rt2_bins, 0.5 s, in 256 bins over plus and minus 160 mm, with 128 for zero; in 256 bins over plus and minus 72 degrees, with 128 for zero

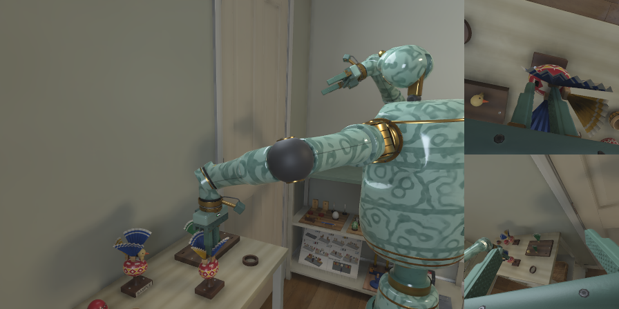R 421 -89 570, 52 75 -41, 67 -66 -34, 110. L 316 569 127, -1 0 -100, -36 93 1, 19. Base. Camera -371 1037 585, 76 -61 -22, -62 -78 -1

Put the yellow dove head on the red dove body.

0 128 128 128 128 128 128 0 161 95 165 113 132 189 168 128 128 128
